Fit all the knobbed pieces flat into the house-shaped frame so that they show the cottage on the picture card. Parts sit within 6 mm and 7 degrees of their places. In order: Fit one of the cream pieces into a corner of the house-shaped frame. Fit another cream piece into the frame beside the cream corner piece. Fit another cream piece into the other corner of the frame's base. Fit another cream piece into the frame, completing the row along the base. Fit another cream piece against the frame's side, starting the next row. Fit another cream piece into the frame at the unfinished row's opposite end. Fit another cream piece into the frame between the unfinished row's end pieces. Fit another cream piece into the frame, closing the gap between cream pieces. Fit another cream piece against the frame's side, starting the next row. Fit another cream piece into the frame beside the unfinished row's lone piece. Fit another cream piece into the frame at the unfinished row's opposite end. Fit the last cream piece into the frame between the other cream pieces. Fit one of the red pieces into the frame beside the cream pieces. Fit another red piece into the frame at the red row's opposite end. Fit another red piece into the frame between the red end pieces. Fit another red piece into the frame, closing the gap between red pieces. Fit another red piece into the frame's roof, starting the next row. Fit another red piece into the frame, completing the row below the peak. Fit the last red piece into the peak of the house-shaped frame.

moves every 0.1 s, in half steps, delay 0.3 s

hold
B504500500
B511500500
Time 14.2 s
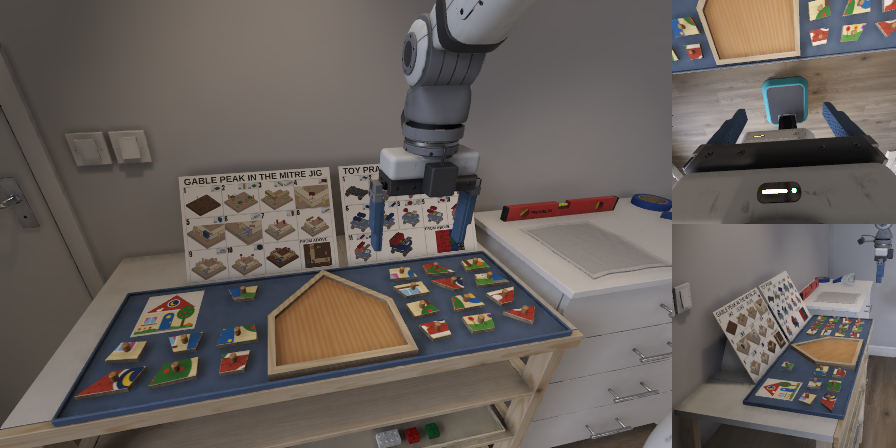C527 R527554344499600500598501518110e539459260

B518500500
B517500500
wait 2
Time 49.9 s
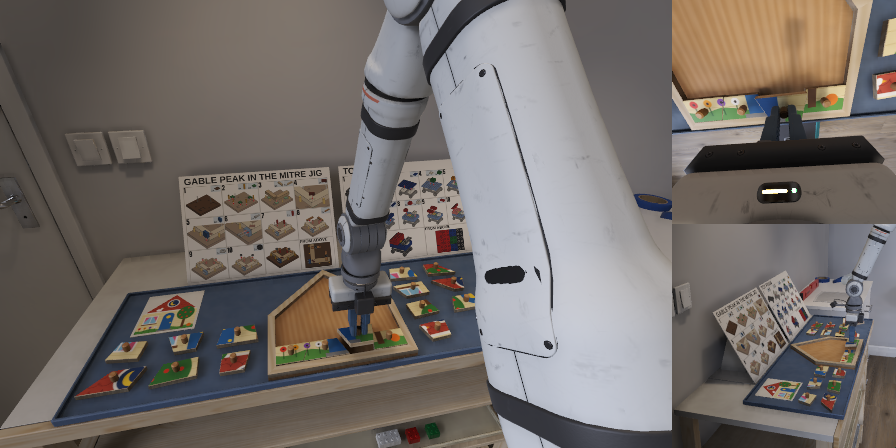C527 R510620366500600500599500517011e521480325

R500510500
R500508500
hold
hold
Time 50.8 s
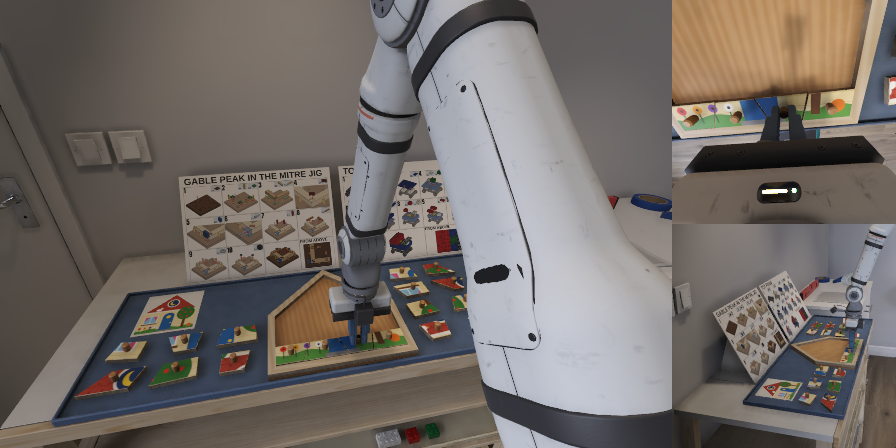C527 R510626366500600500599500517011e519483329

R500494500500500500508
R499484498
R507470508500504500500
R520460524500512500500
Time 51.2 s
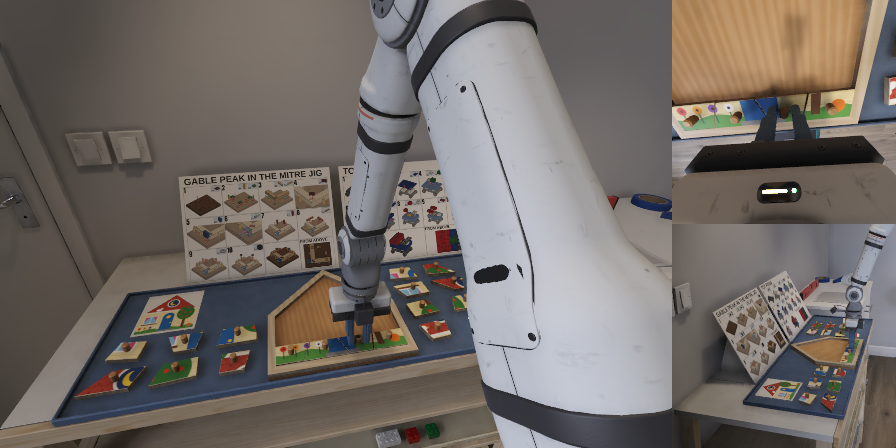C527 R510626366500600500599500517021e519483329

R540464546500528500500
R557480566500548500500
R567496581500564500500
R571502586500572500500
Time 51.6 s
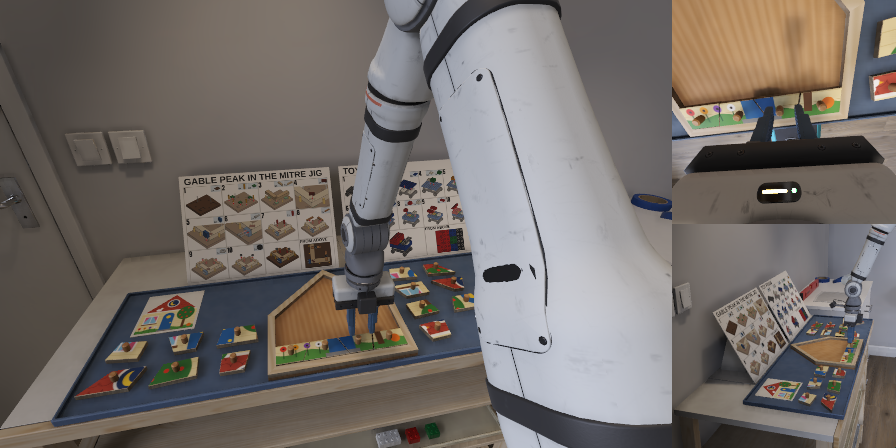C527 R514619370500600500600500508030e523480326

R570502584500572500500
R570500584502572499500
R570500584502572499500
R570500584502572499500
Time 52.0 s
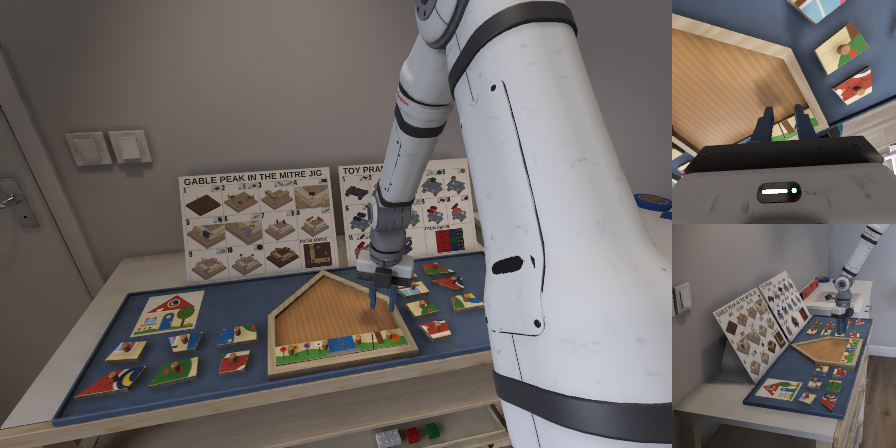C527 R526618385500600500595500468030e529483331

R568502578500568500500
R561506570500560500500
R546510555502548499500
R528512532501532497500
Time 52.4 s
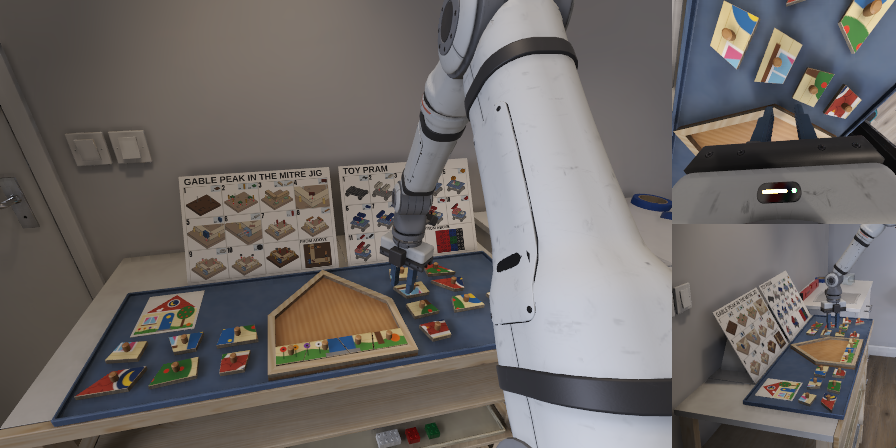C527 R540618401500600500568500427030e537490339

R512510514501516497500
R504508505500506500500
hold
hold
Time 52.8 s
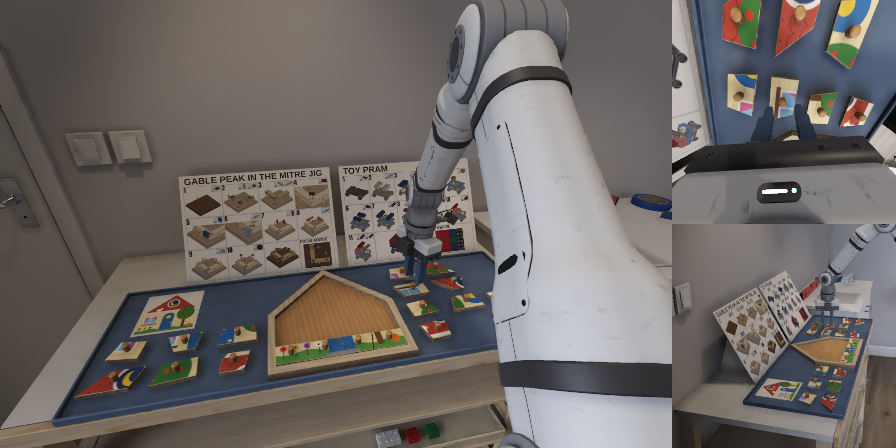C527 R548620411500600500543500410030e542496345

R500498500
hold
hold
R500500500500502500500
hold
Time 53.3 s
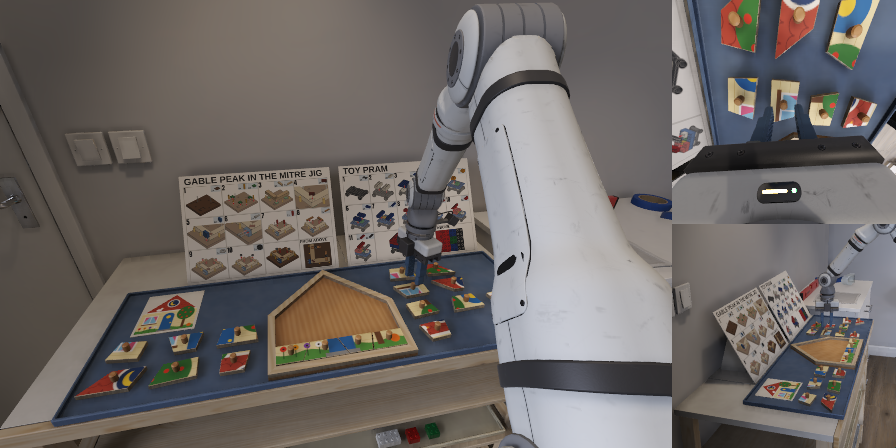C527 R549621411500600500542500409030e543498346

hold
R499510498
R499522498
R499530498
R500528500500500500470
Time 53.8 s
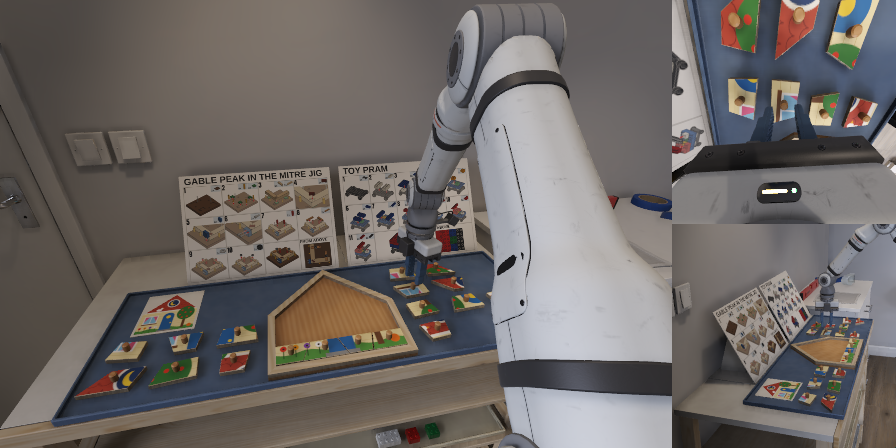C527 R549621411500600500541500409030e543498346

R500518500
R500508500
hold
hold
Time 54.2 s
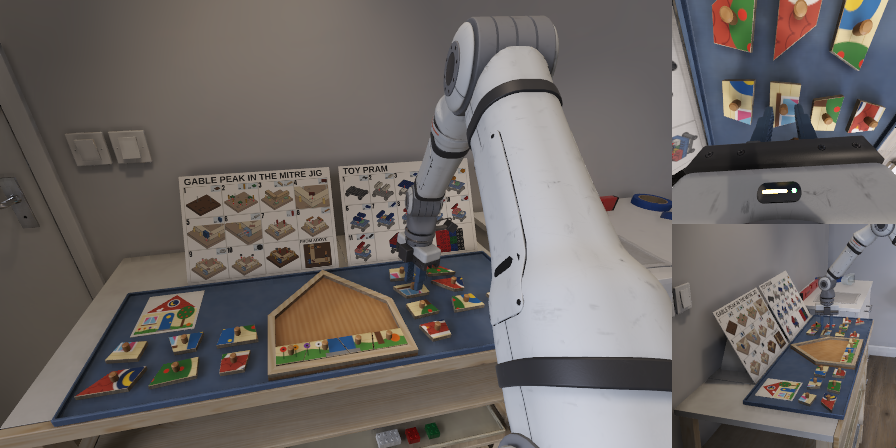C527 R548626411500600500541500409030e543501348

hold
hold
hold
hold
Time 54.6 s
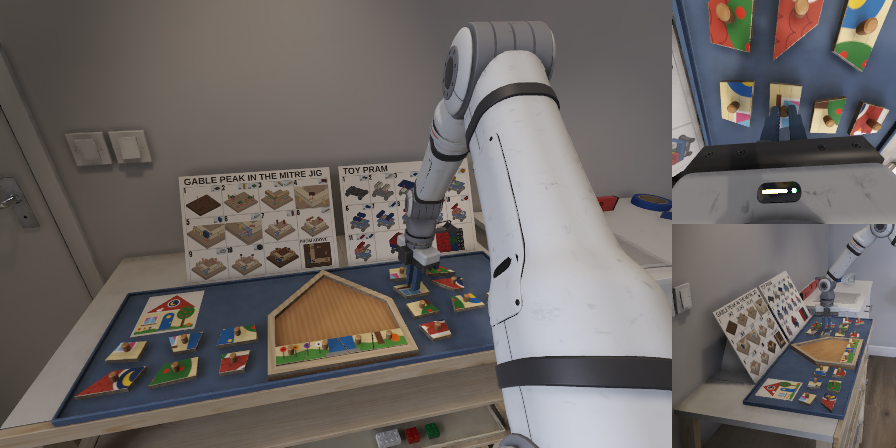C527 R548627411500600500541500409011e543501348

R500488500
R497472499500498500500
R486446493502494499500
R469430482500484500500
R442440469500452500500
R423466458498418501500
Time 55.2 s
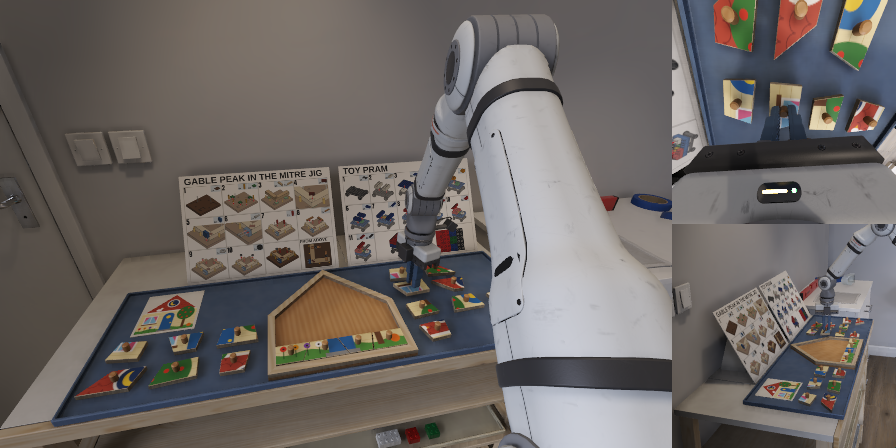C527 R548624411500600500542500409011e543500347

R413488451497398499500
R413494451500394500500
R414498453500392500500
R416498452498392501500
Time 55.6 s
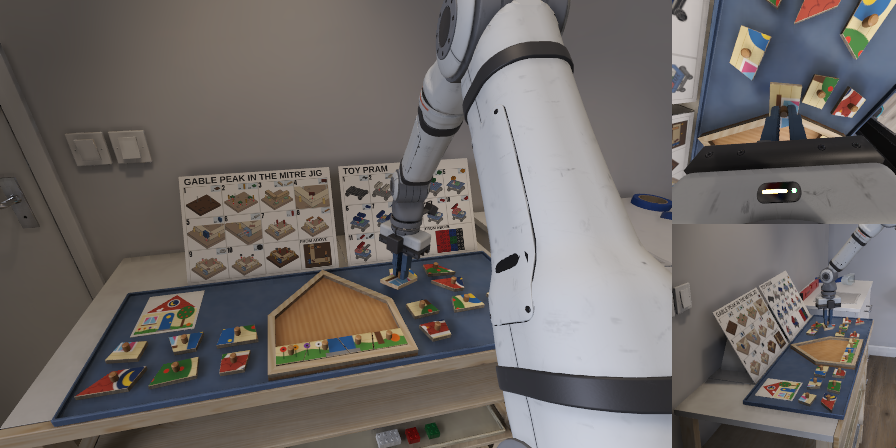C527 R536614405500600500574500432011e537491340

R416500452497392499500
R414500453498392501500
R414500453500392500500
R414500453498392501500
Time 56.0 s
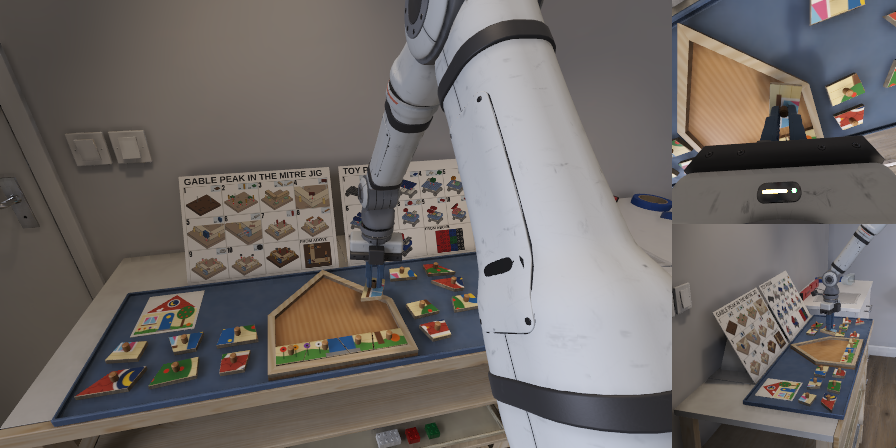C527 R519614395500600500600500500011e528486335

R416498452498392501500
R415498455498392501500
R417500454500392500500
R417500454500392500500
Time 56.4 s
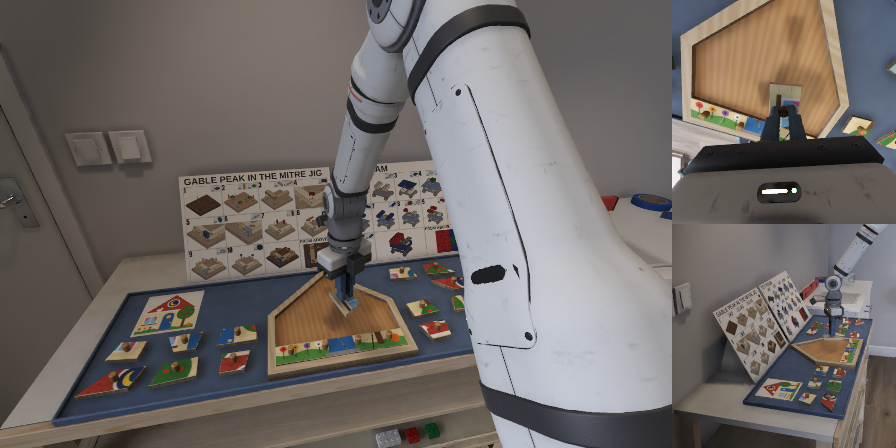C527 R502614386501600500573500569011e519484330

R421502454498398501500
R430504459498410501500
R450508473498432501500
R470512484501456502500
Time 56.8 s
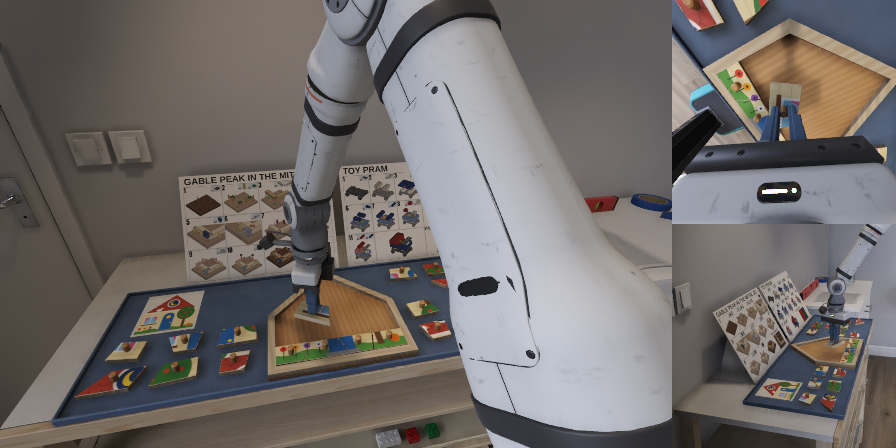C527 R485614377501600500507500600011e510483325

R489514494501480502500
R497514497
R500510500
R500506500500500500500
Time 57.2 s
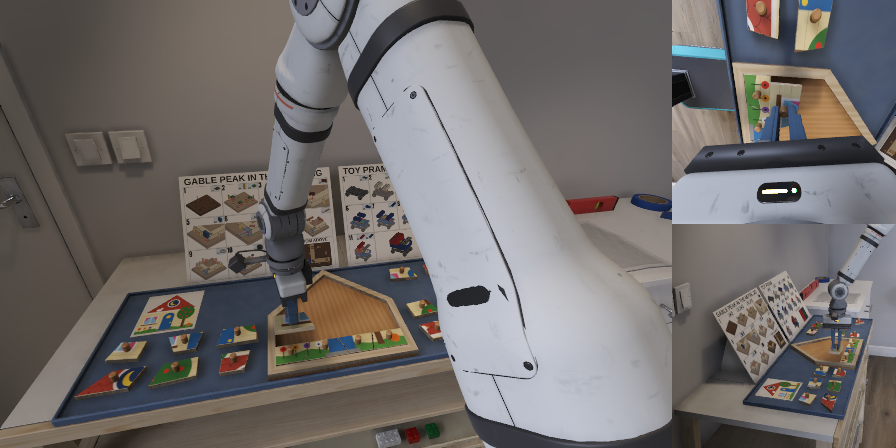C527 R476616372500600500465500594011e504483323

hold
hold
hold
R500512500
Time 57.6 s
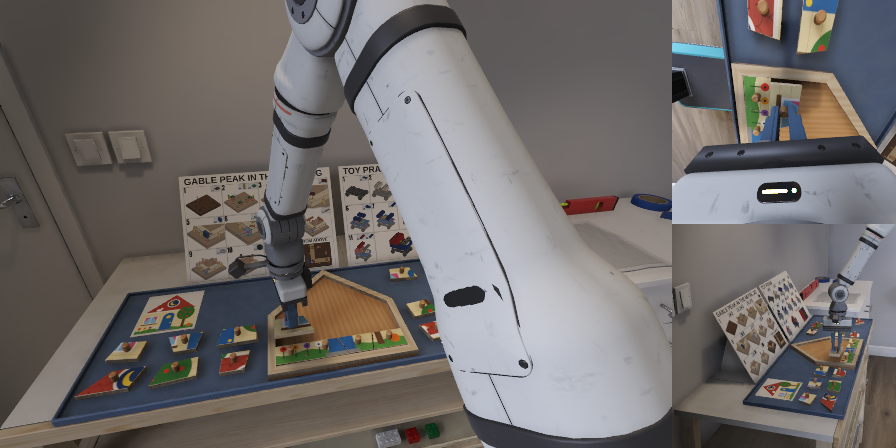C527 R475617371500600500464500593011e503484324

R502526499
R502532499
R500526500
R499518498
R499514496
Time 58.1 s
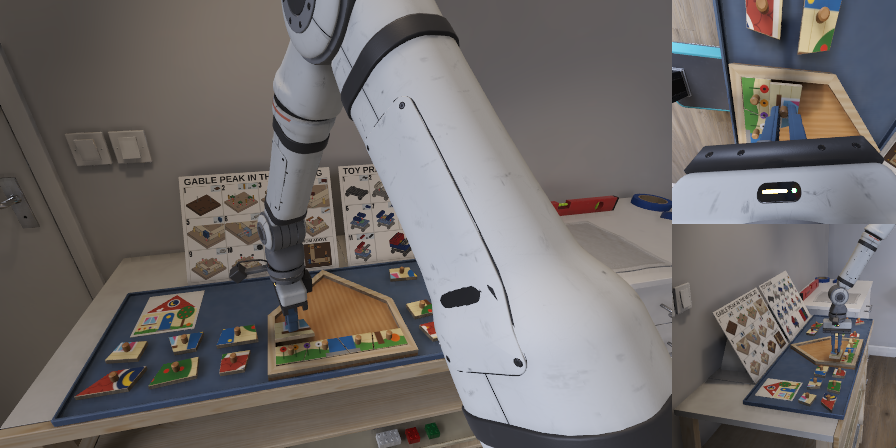C527 R475621371500600500464500593011e502486325

R499510498
R499508498
hold
hold
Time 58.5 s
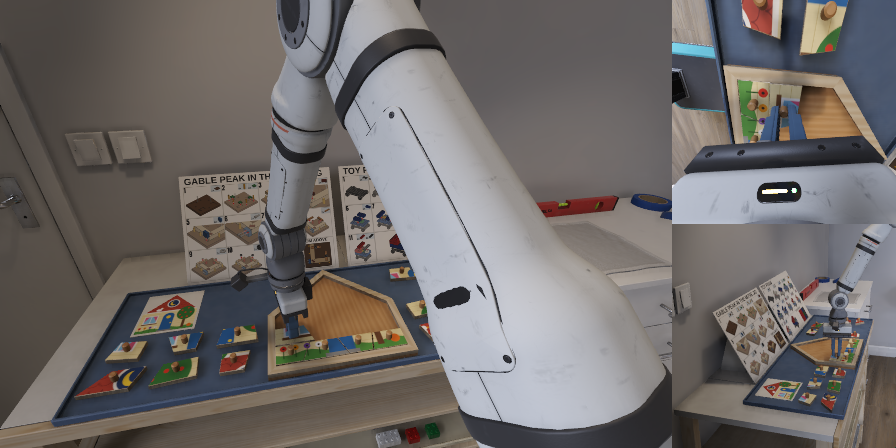C527 R475625371500600500464500593011e501488327

R500502500500500500514
R500502500500500500509
hold
hold
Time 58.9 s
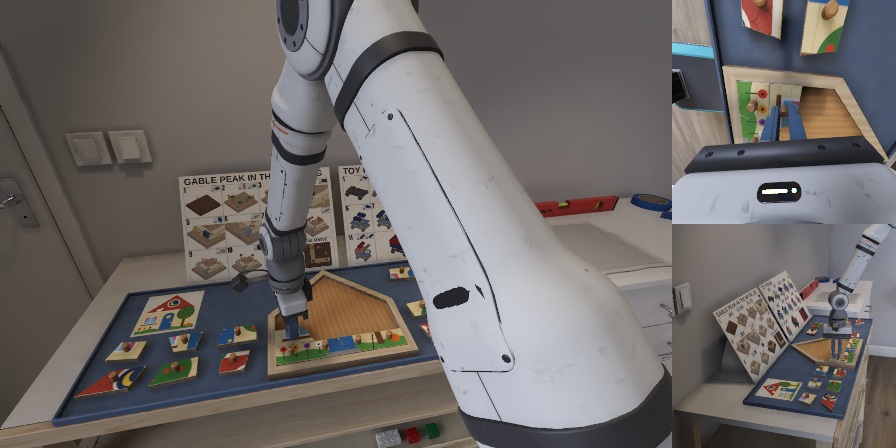C527 R475625371500600500464500593011e500489328

hold
hold
R500498500500500500509
R500488500
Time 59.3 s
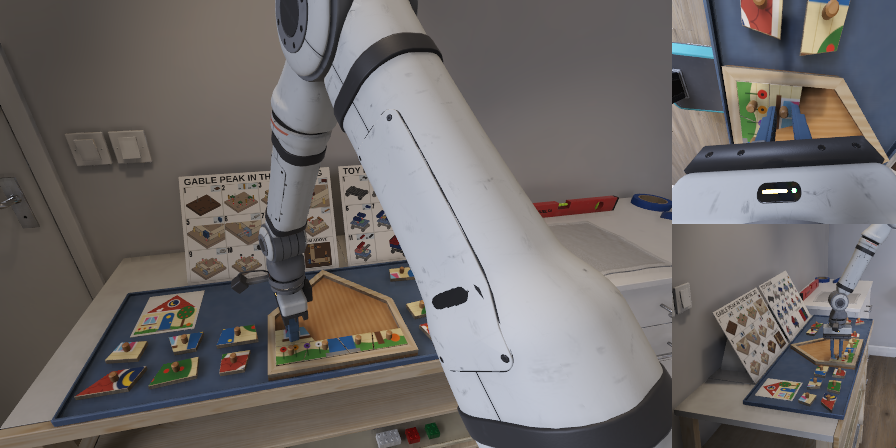C527 R475626371500600500464500593020e500489328

R504474500
R527464508
R556464516
R587476528
R603490532
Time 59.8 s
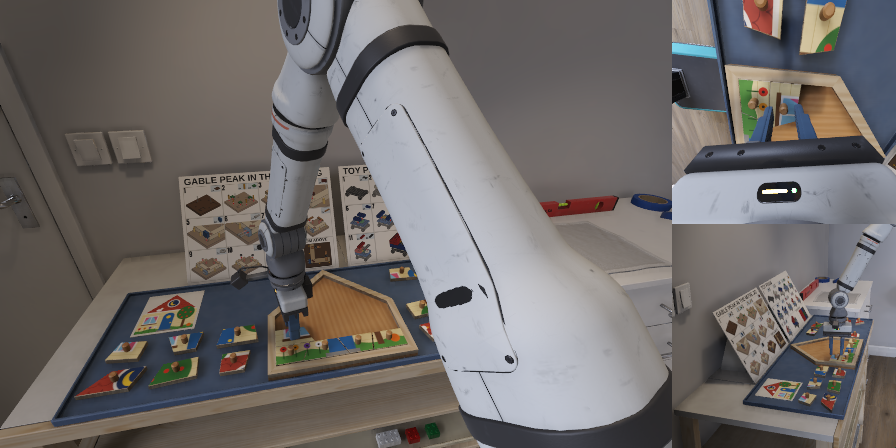C527 R476622371500600500464500593029e501488327

R611498535
R613500534
R613498534
R613500534
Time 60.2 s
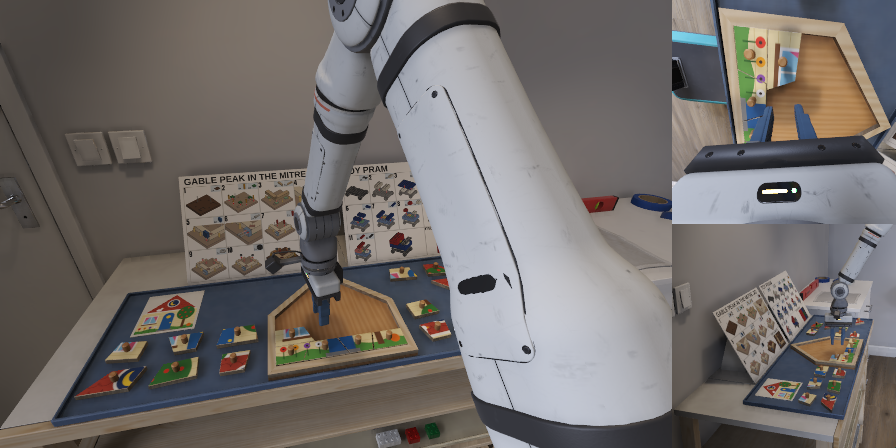C527 R493618377499600500464500593029e511484327

R612500537
R611500535499500498500
R611500535
R611500535
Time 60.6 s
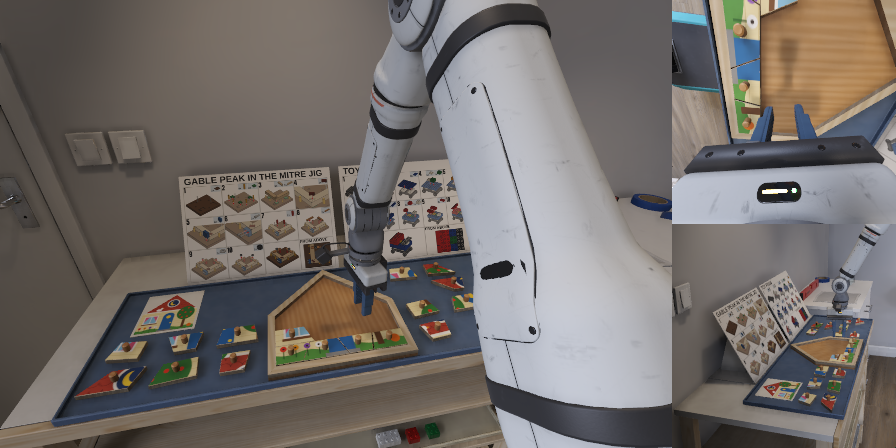C527 R519618384499600500464500593029e527484332

R606504533
R593506527
R563510518
R534514510
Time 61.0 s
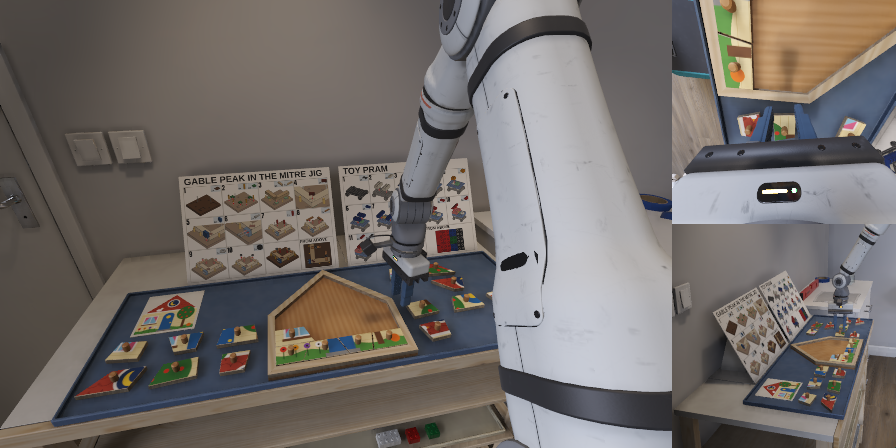C527 R538618390499600500464500593029e536485335

R513512506
hold
hold
hold
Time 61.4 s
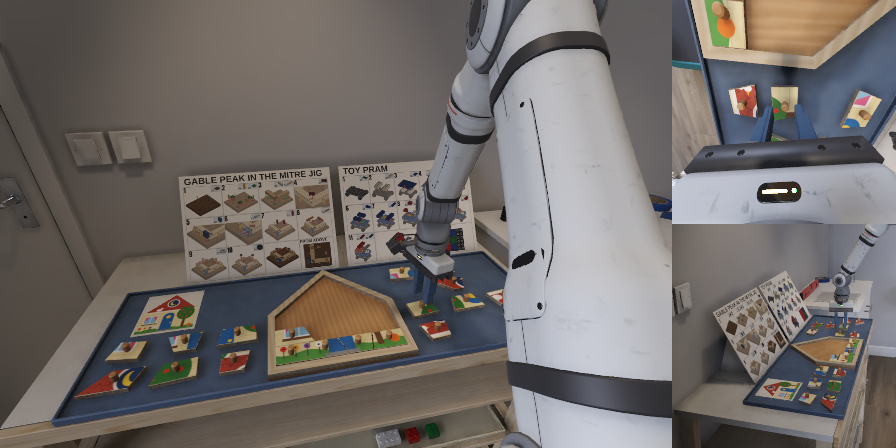C527 R550621394500600500464500593029e544488338

R500500500
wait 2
R500510500
R500522500
R500530500
R499528498500500500470
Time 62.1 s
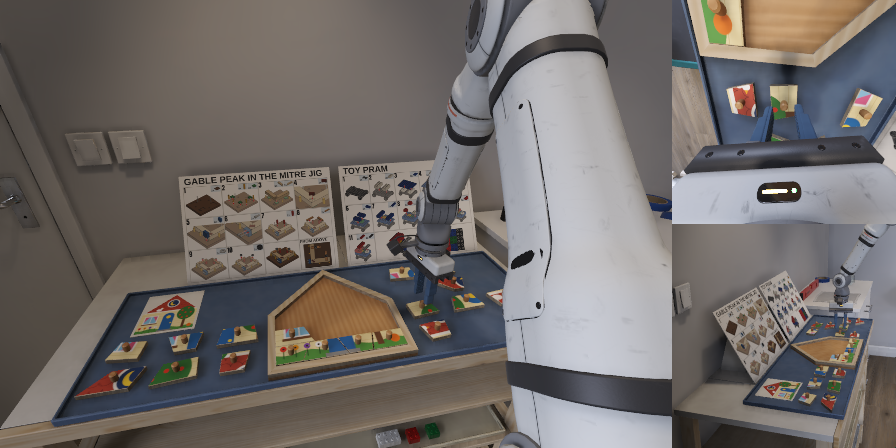C527 R550621394500600500464500593029e544489338

R499518498
R499510498
hold
hold
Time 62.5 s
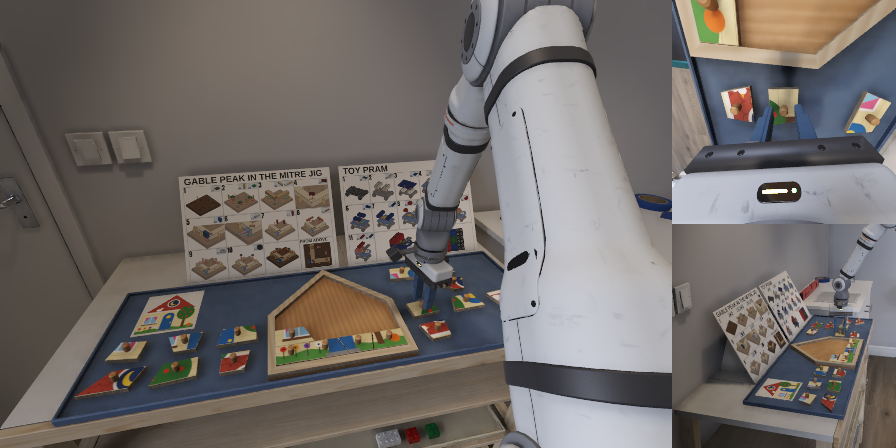C527 R550626394500600500464500593027e544492341

hold
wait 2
R502488499
R500472500500504500500
R492450497500518500500
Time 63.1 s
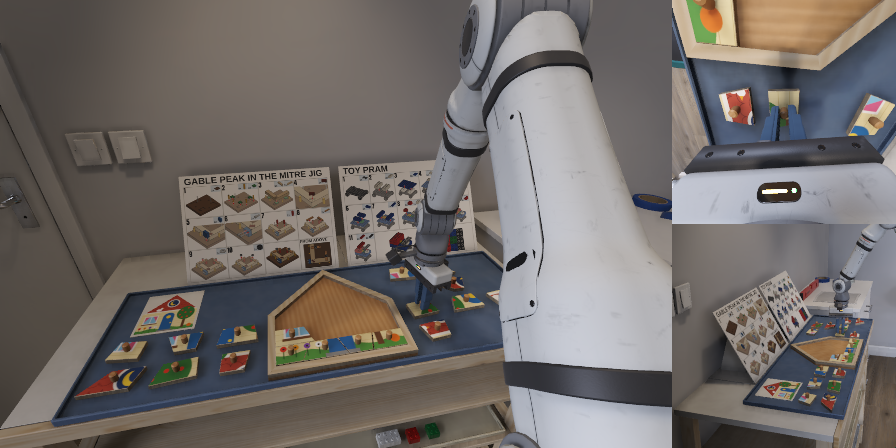C527 R550627394500600500464500593011e544493342

R481440490500536500500
R475448486500566500500
R475468486500592500500
R475484486500608500500
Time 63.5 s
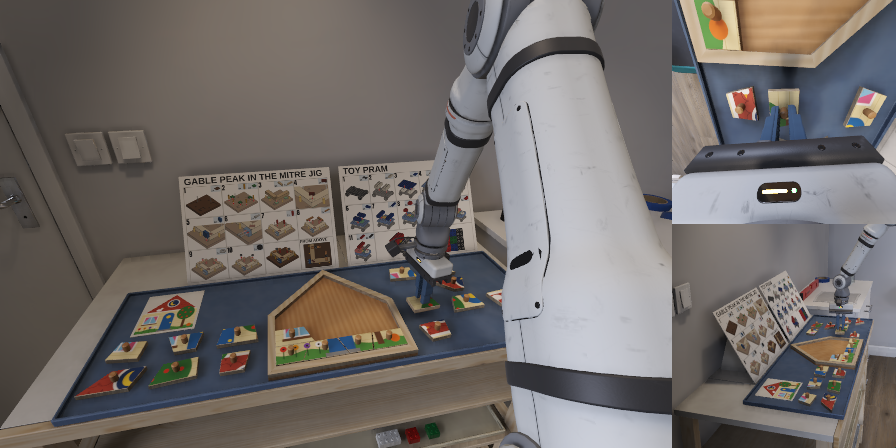C527 R549621393500600500471500596011e544490339

R472490485500610500500
R470492484500610500500
R472494483500610500500
R472498483501610502500
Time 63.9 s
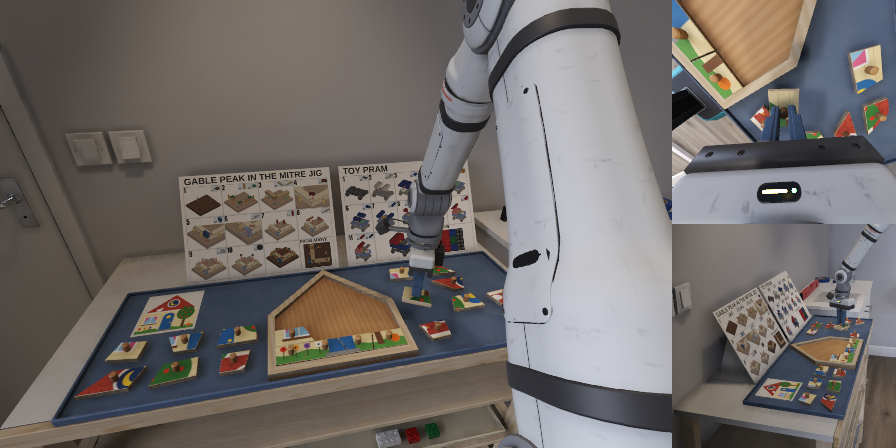C527 R544615391500600500534500594011e541484333

R472498483501610502500
R472498483500610500500
R470498484500610500500
R470500484500610500500
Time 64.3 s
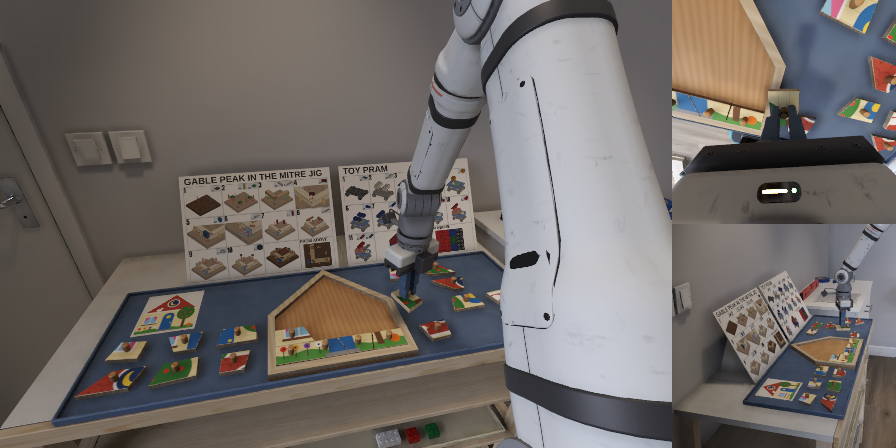C527 R538614387500600500589500545011e537482331

R472500483501610502500
R472502483501610502500
R472502483500610500500
R472504485500604500500
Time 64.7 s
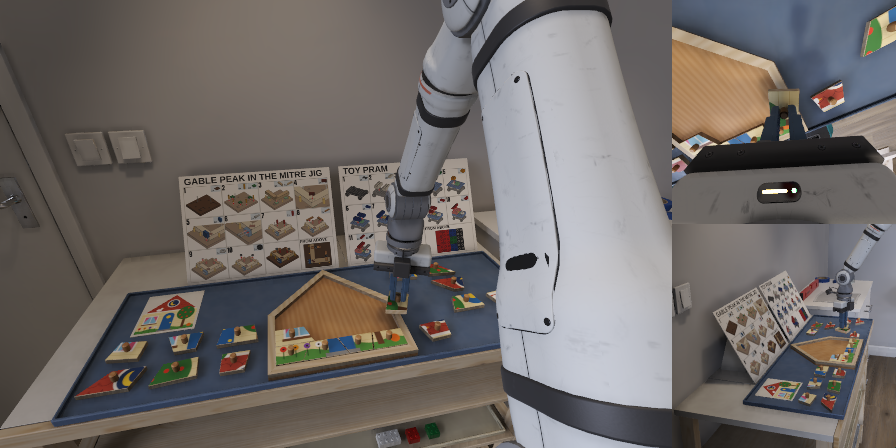C527 R531614384500600500593500462011e534481329

R476506488500594500500
R484508491501570502500
R491508495500544500500
R497510497500522500500
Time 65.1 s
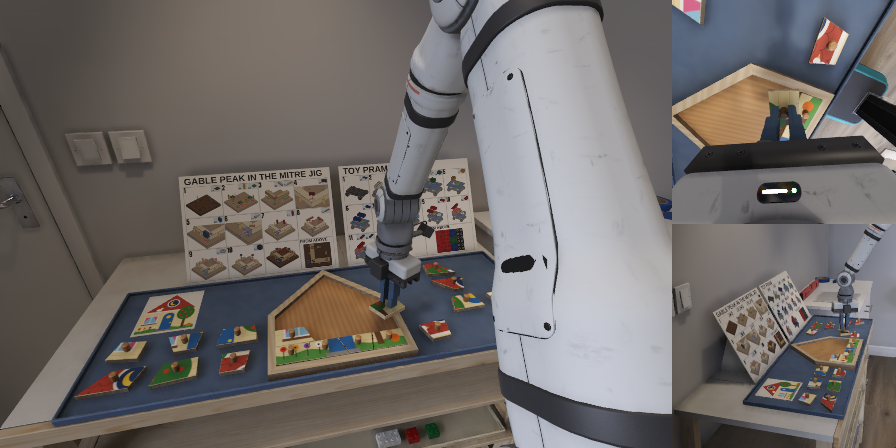C527 R526614381500600500545500411011e531480328

R499514498
R500512500
hold
R500500500
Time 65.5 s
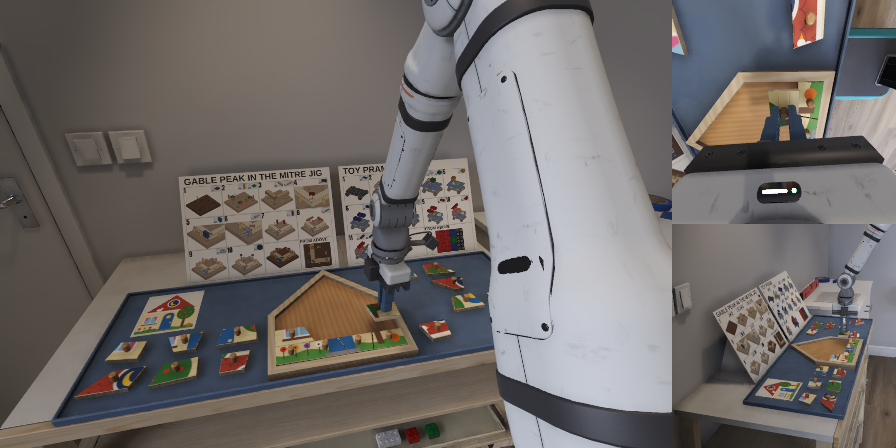C527 R525616380500600500526500403011e530481329

hold
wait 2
R502512499
R504524499500502500500
R502530499
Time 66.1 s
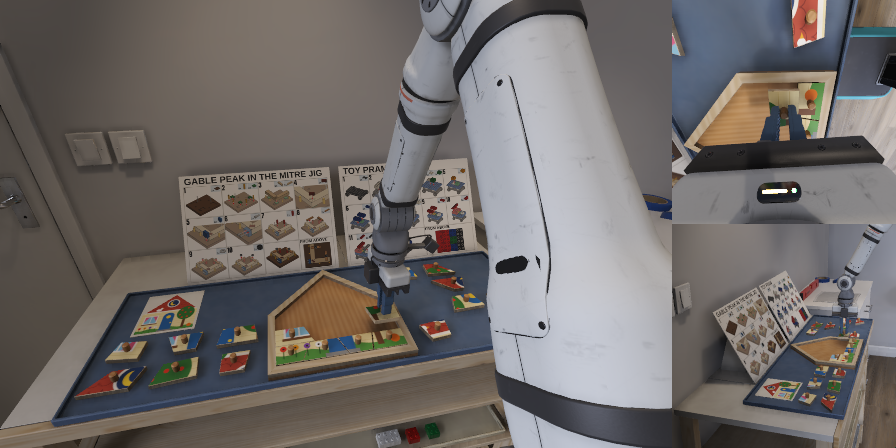C527 R525618380500600500526500403011e530482330

R500526500
R502520499
R504514499
R502512499
